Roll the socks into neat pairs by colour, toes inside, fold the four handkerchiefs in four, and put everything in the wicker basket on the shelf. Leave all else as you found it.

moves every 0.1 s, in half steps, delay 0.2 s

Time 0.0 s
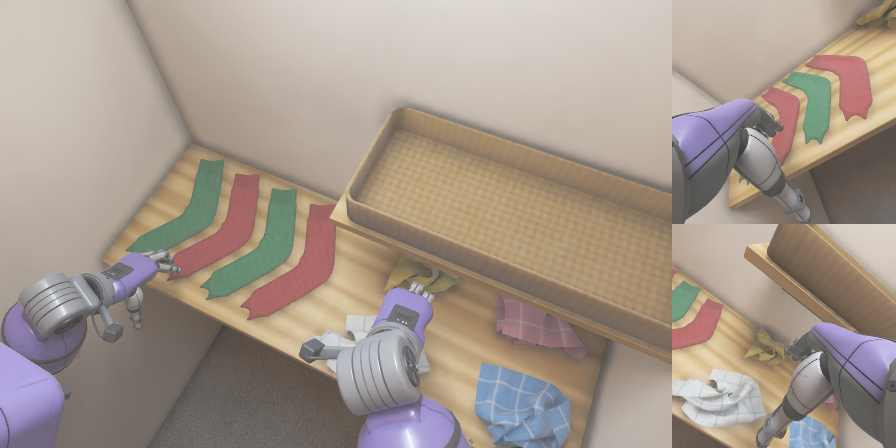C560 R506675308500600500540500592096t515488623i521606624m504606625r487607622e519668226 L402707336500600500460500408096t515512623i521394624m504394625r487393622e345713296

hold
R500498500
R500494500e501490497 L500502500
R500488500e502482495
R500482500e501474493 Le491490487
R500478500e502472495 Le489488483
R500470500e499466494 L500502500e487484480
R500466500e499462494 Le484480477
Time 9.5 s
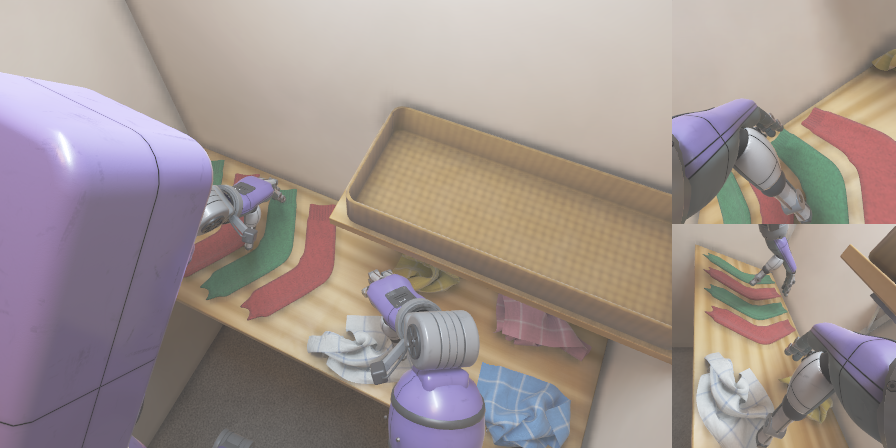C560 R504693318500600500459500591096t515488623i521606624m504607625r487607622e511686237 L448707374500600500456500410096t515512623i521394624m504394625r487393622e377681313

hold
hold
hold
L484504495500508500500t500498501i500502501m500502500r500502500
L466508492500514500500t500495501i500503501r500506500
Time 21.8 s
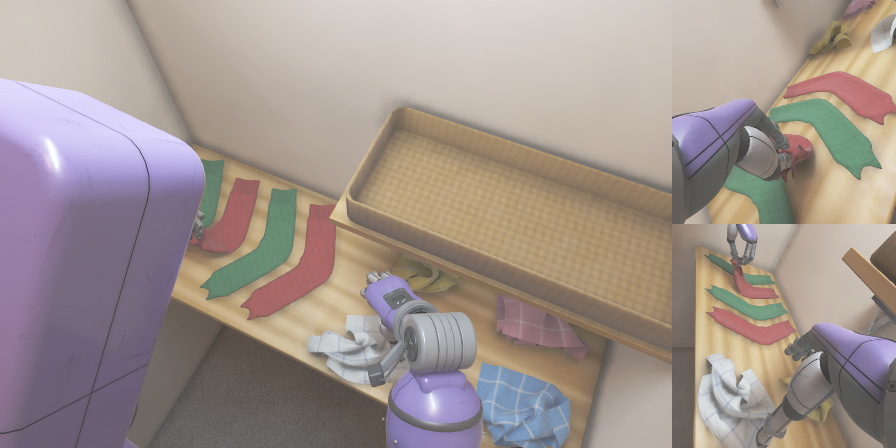C560 R504693318500600500459500591096t515488623i521606624m504607625r487607622e511687237 L412708369507600504416508447000t516454621i521442625m504445624r488449622e362684292

L521448516505494493500
L521446516505494493500
L521446520506492490500
L518446529507490489500
L516446537509488488500e526500526
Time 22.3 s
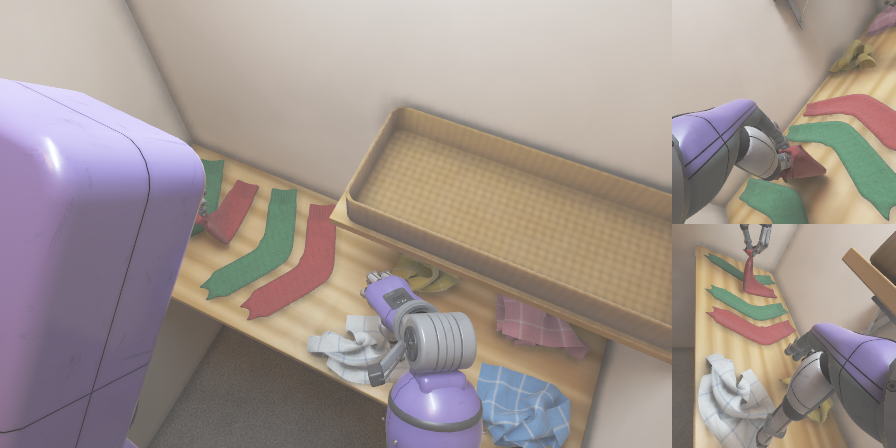C560 R504693318500600500459500591096t515488623i521606624m504607625r487607622e511687237 L417696373512599509420515442000t516454621i521442625m504445624r488449622e364684297

L514446538510488490500e527500528
L516446537510488490500
L516446537510488490500
L516444537511488487500
L516446537511486487500
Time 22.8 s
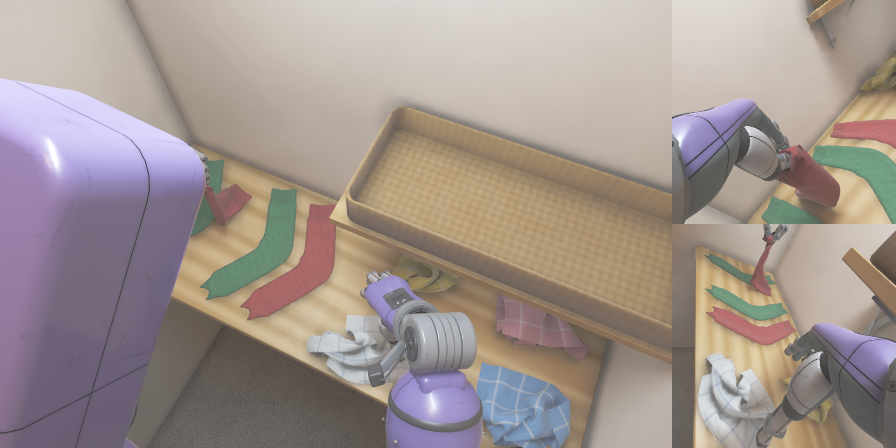C560 R504693318500600500459500591096t515488623i521606624m504607625r487607622e511687237 L422682382520596518428527437000t516454621i521442625m504445624r488449622e370684304

L514450533510488490500
L511452528509490492500
L509454525508492493500
L509456520508492493500
L509456520508492493500
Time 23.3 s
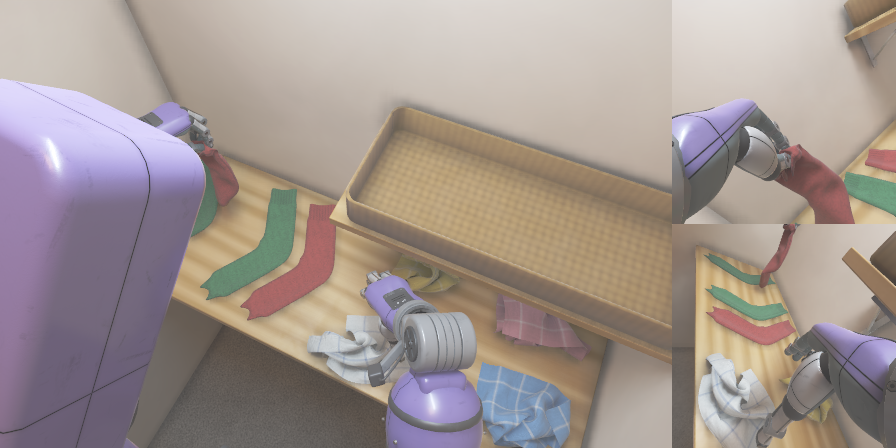C560 R504693318500600500459500591096t515488623i521606624m504607625r487607622e511687237 L426668391527592529438539433000t516454621i521442626m504445624r488449622e375682311

L509456520508492493500e524492523
L507466517506494494500
L505482509503496498500
hold
hold
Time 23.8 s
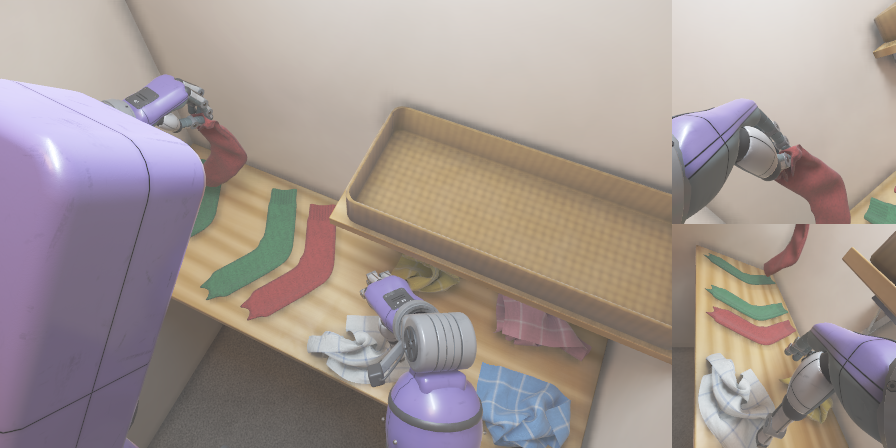C560 R504693318500600500459500591096t515488623i521606624m504607625r487607622e511687237 L428657397530588536445547431000t515454621i521442626m504445624r488449622e380679317

hold
hold
hold
hold
hold
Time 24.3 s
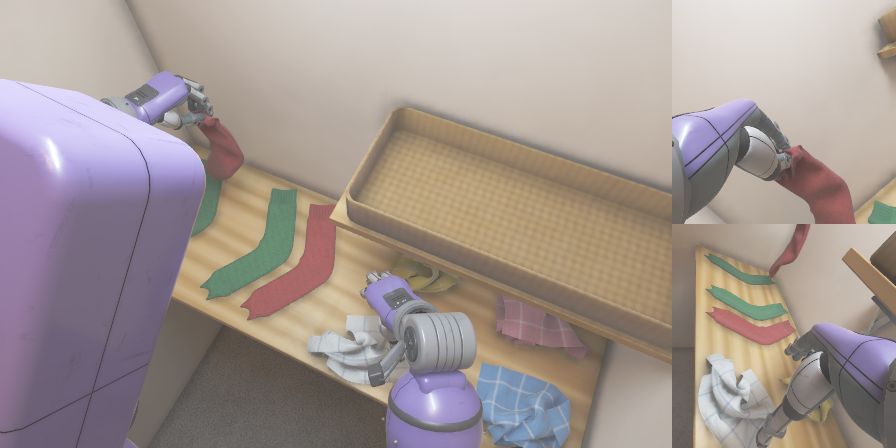C560 R504693318500600500459500591096t515488623i521606624m504607625r487607622e511687237 L428657397529588537445547431000t516454621i521442626m504445624r488449622e380679317

hold
hold
hold
hold
hold
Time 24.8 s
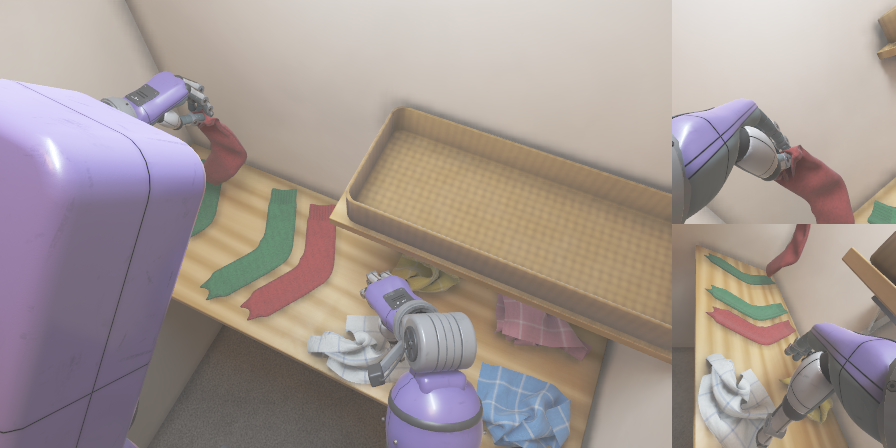C560 R504693318500600500459500591096t515488623i521606624m504607625r487607622e511687237 L428657397529588537445547431000t516454621i521442626m504445624r488449622e380679317

hold
hold
hold
hold
hold
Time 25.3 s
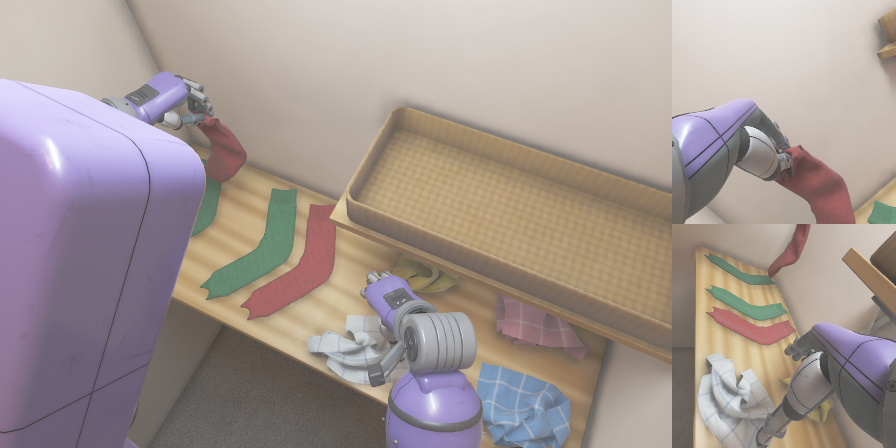C560 R504693318500600500459500591096t515488623i521606624m504607625r487607622e511687237 L428657397529588537445547431000t515454621i521442626m504445624r488449622e380679317

hold
hold
hold
hold
hold
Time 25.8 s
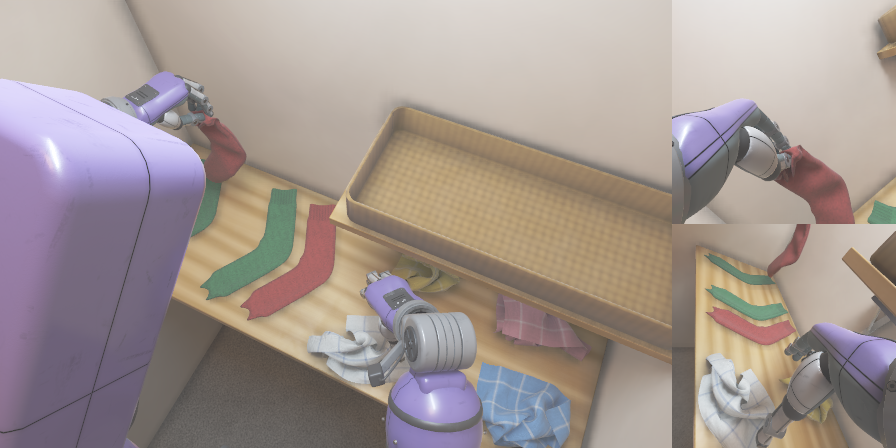C560 R504693318500600500459500591096t515488623i521606624m504607625r487607622e511687237 L428657397529588537445547431000t516454621i521442626m504445624r488449622e380679317

L514500497
L528500493
L536500491
L538500490
L541500488500502500500
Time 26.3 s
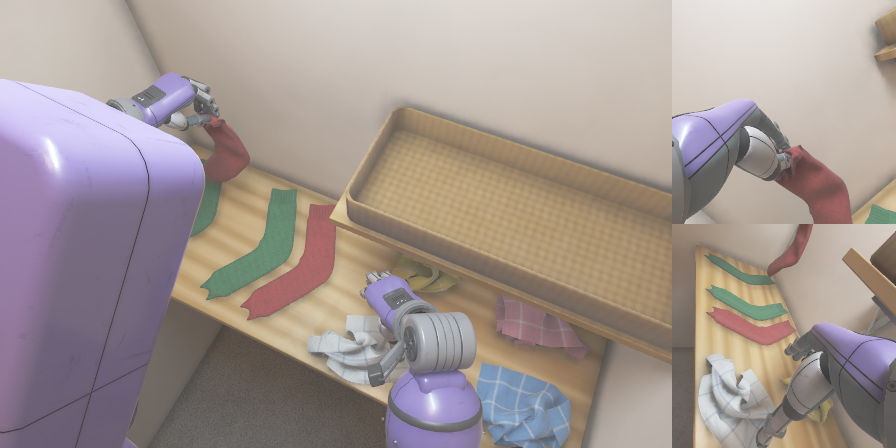C560 R504693318500600500459500591096t515488623i521606624m504607625r487607622e511687237 L432657396529588537445547431000t515454621i521442626m504445624r488449622e381680317

L546500488500504500500
L548500487500504500500
L548502487500504500500
L548502484500504500500
L547502485500504500500
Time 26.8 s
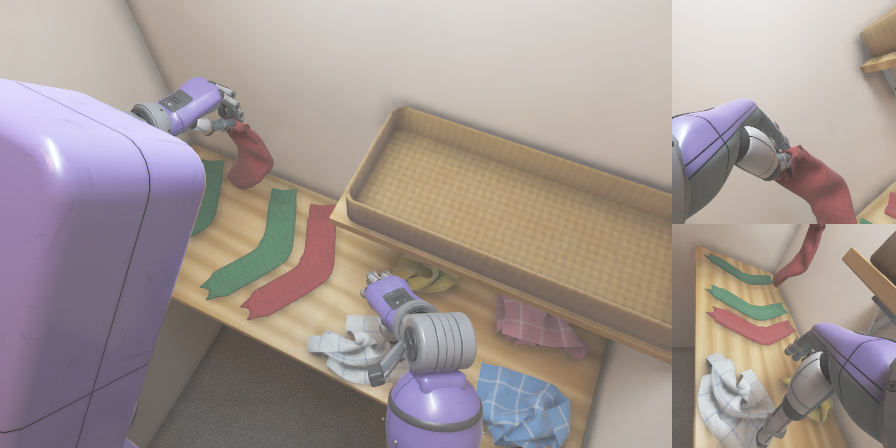C560 R504693318500600500459500591096t515488623i521606624m504607625r487607622e511687237 L443657393530588536443547432000t516454621i521442626m504445624r488449622e387680318

L547500485499504498500
L548502487499504498500
L548502487500506500500
L548502487e517498502
L547500485502504499500e507494508
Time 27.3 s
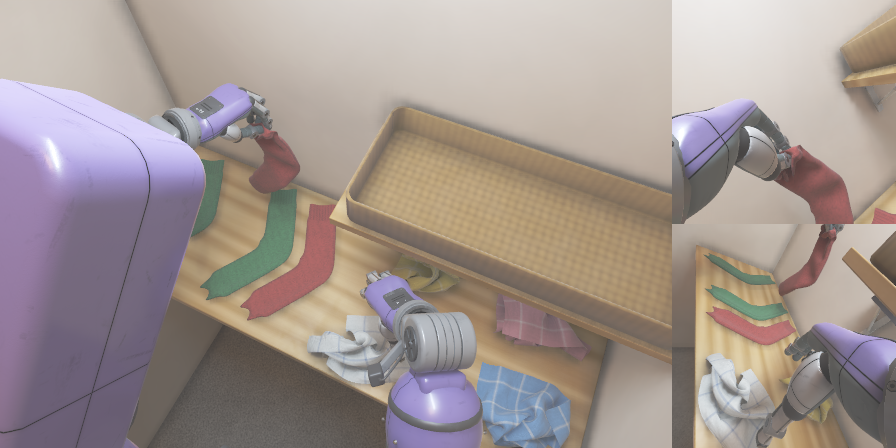C560 R504693318500600500459500591096t515488623i521606624m504607625r487607622e511687237 L456658389531589534441547434000t516454621i521442626m504445624r488449622e395680318

L548500484502504499500e507494508
L547502485500504500500e506492510
L549502486500506500500e505490513
L548502487e510492510
L545502486499504498500e519494505
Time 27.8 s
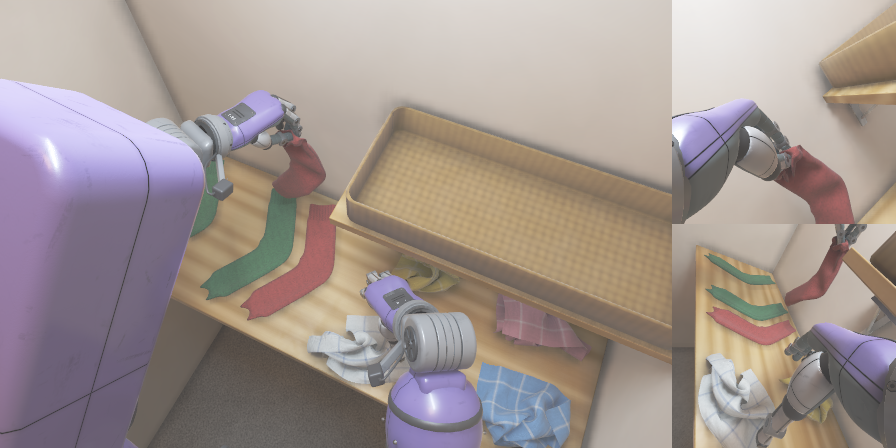C560 R504693318500600500459500591096t515488623i521606624m504607625r487607622e511686237 L467658385532588534438547437000t516454621i521442626m504445624r488449622e397679319

L534504490499504498500e512496505
L523506496500504500500e499496507
L517508497500504500500e492494509
L515506498e491494508
L517510497500504500500
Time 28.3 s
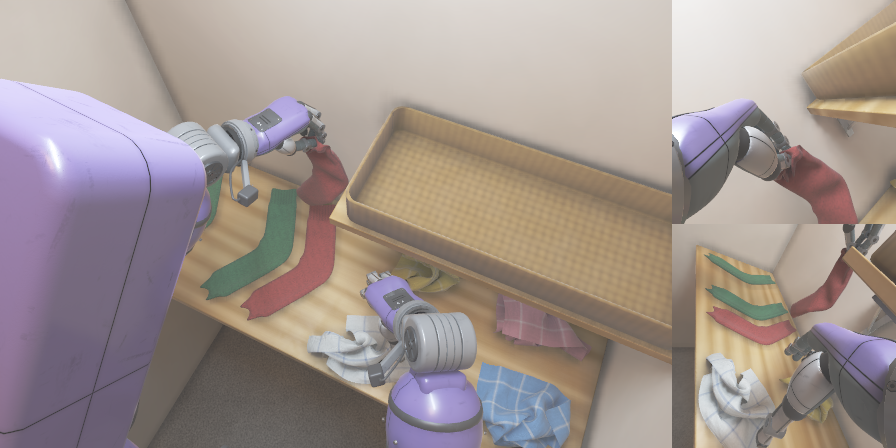C560 R504693318500600500459500591096t515488623i521606624m504607625r487607622e511687237 L477659383534588533436547439000t516454621i521442626m504445624r488449622e399678321

L515508498
L510504497
hold
hold
hold
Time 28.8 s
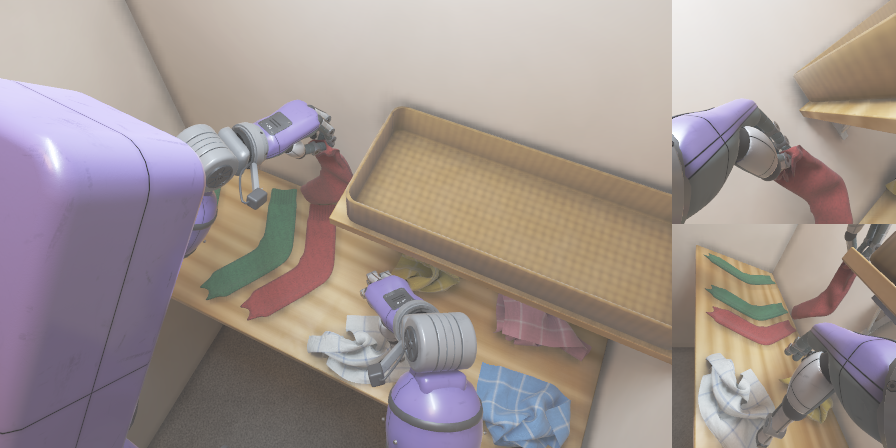C560 R504693318500600500459500591096t515488623i521606624m504607625r487607622e511686237 L480661382534588532435547440000t516454621i521442626m504445624r488449622e399677322

hold
hold
hold
hold
hold
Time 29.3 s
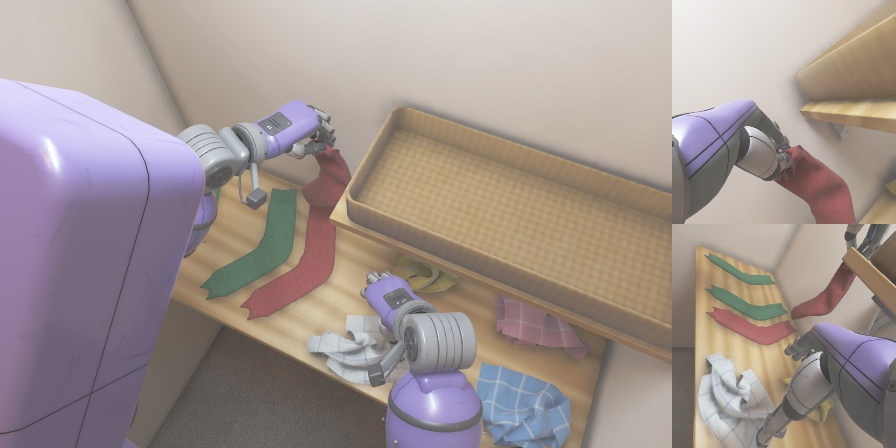C560 R504693318500600500459500591096t515488623i521606624m504607625r487607622e511686237 L480661382534588532435547440000t516454621i521442626m504445624r488449622e399677322

hold
hold
hold
hold
hold
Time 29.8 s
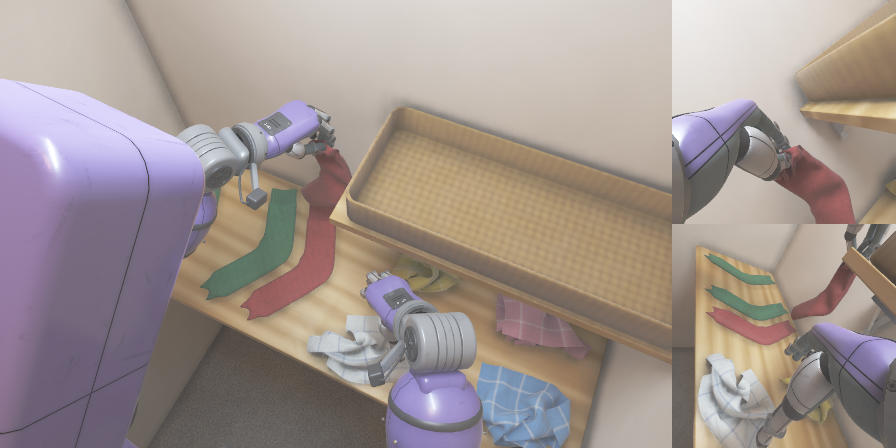C560 R504693318500600500459500591096t515488623i521606624m504607625r487607622e511686237 L480661382534588532435547440000t516454621i521442626m504445624r488449622e399677322

hold
hold
hold
hold
hold
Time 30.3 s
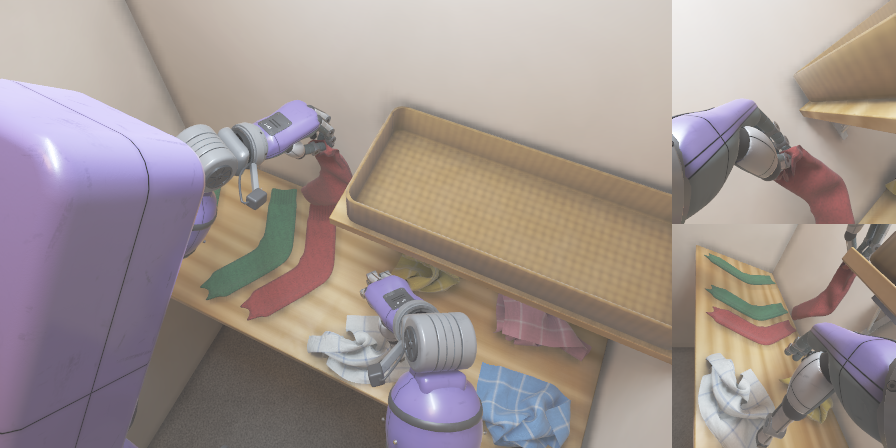C560 R504693318500600500459500591096t515488623i521606624m504607625r487607622e511686237 L480661382534588532435547440000t516454621i521442626m504445624r488449622e399677322

L507512505
L514522508
L518528511
L518526511
L518526511
L514526508
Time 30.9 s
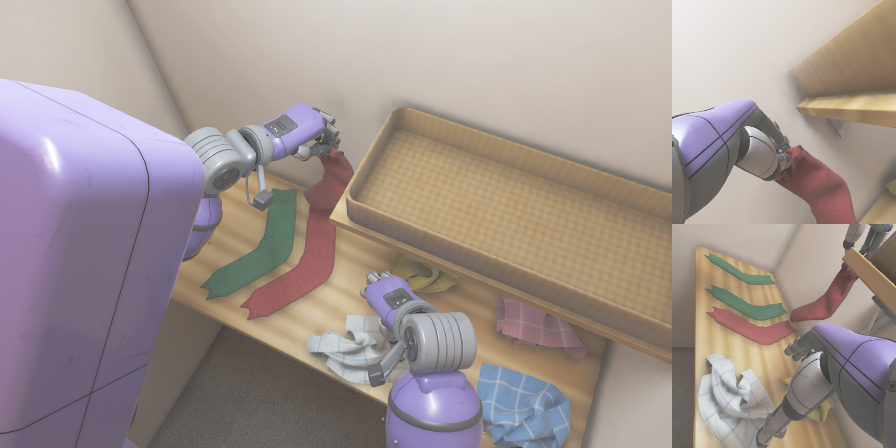C560 R504693318500600500459500591096t515488623i521606624m504607625r487607622e511686237 L482664384534588532435547440000t516454621i521442626m504445624r488449622e399677322

L503524498498502501500
L490522487
L482520480498502504500
L481520479498502504500
L483520478496504505500
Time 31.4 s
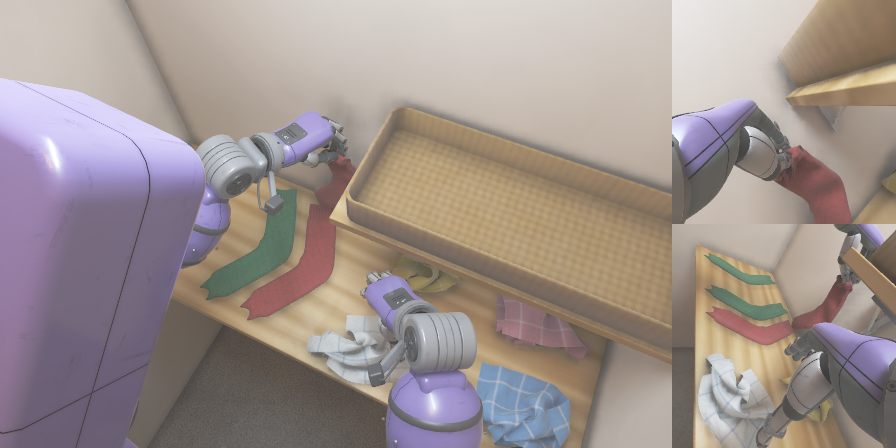C560 R504693318500600500459500591096t515488623i521606624m504607625r487607622e511686237 L484670384534589531434546440000t516454621i521442626m504445624r488449622e399679320

L484520479
L482522480496502505500
L481522479496502505500
L480524477496504505500
L482528476496504505500
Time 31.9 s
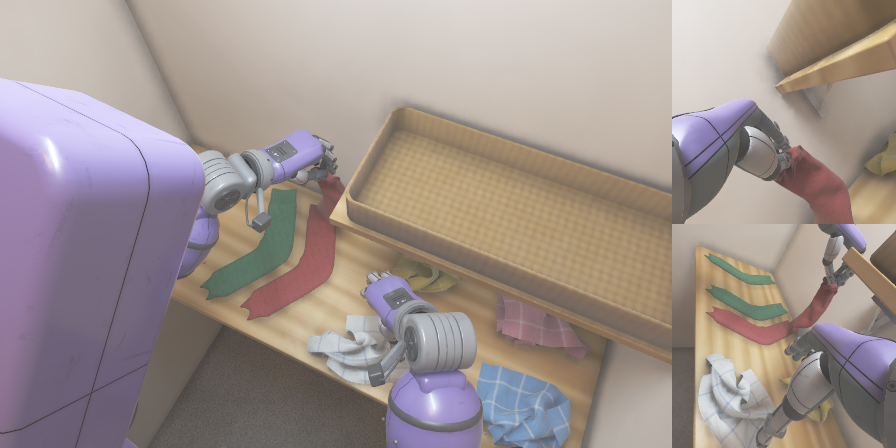C560 R504693318500600500459500591096t515488623i521606624m504607625r487607622e511686237 L479676378531591527431541440000t516454621i521442626m504445624r488449622e393681316

L480532477494504506500
L482532476495504507500
L480532477497504506500
L480532477496504505500
L479532475494502506500
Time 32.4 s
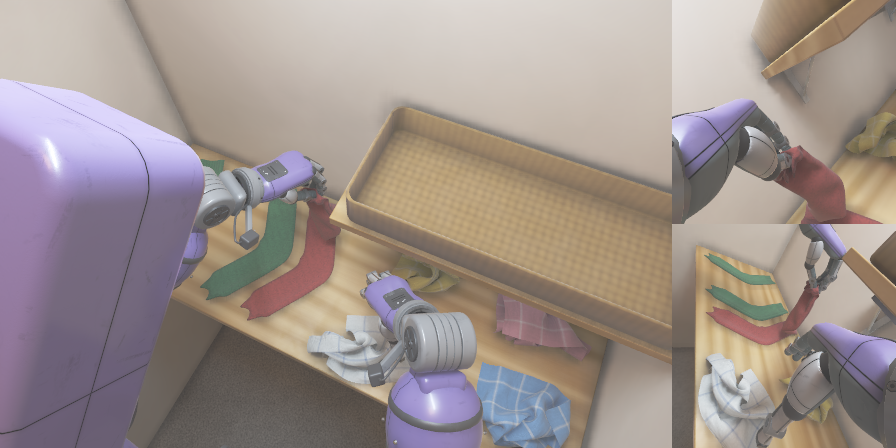C560 R504693318500600500459500591096t515488623i521606624m504607625r487607622e511686237 L474684372528593523427536441000t516454621i521442626m504445624r488449622e387684312

L479532475494502506500
L480532477495504507500
L482532476497504506500
L482532476496504505500
L482532476496502505500
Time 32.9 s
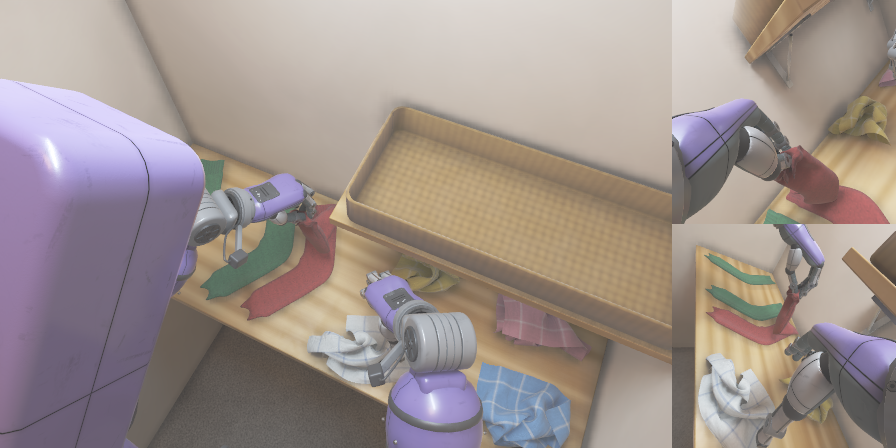C560 R504693318500600500459500591096t515488623i521606624m504607625r487607622e511686237 L469691366524595518424530442000t516454621i521442626m504445624r488449622e382685308

L488520486496502505500
hold
L500500500
hold
hold
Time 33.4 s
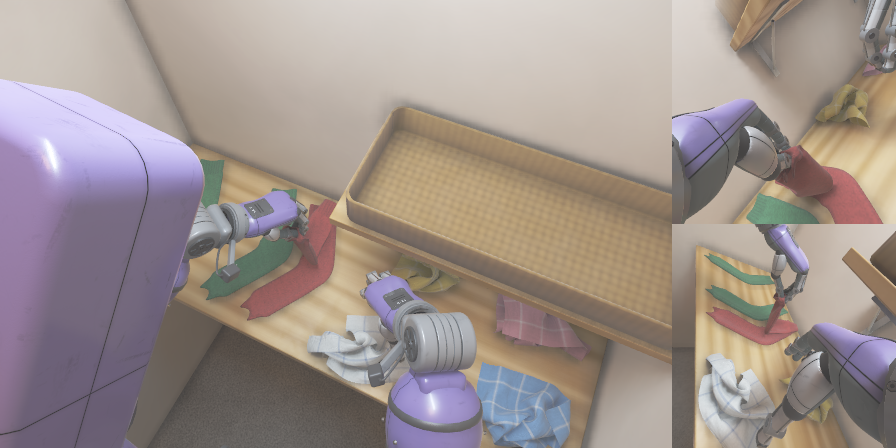C560 R504693318500600500459500591096t515488623i521606624m504607625r487607622e511686237 L465697362521597515422526443000t516454621i521442626m504445624r488449622e378685305

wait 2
L500510484499500503500
L500520468498500504500
L500526459496500505500
L500524459495500507500
L500526459495500507500
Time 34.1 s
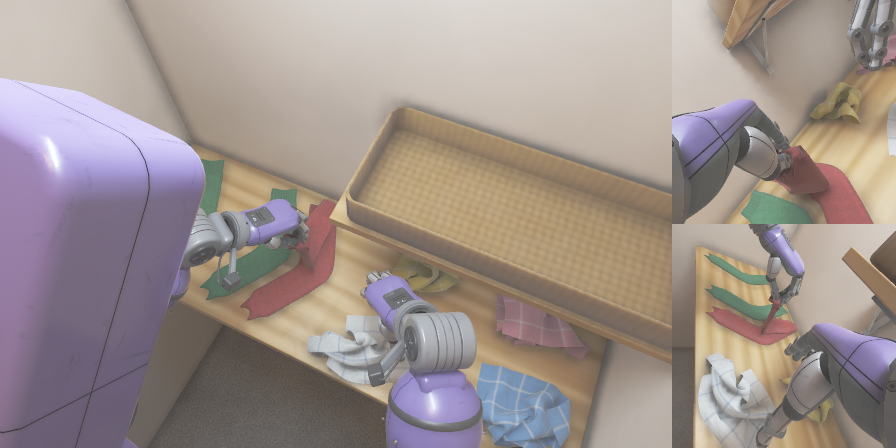C560 R504693318500600500459500591096t515488623i521606624m504607625r487607622e511686237 L465700358519597514422524442000t516454621i521442626m504445624r488449622e377686303

L499526462495500507500
L495530466495502507500
L490528474495502507500
L486530476495502507500
L486530476494504506500
